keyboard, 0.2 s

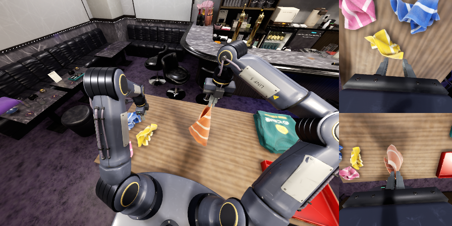R 197 377 372, 0 100 0, 97 0 -24, 3. L -180 627 502, 1 100 -1, 7 0 100, 40. Base. Camera 819, 0 76 65, 100 0 0

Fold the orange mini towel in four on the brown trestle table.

R> f1 s1 q2 z3 L> d10 s7 k2 e1 l5
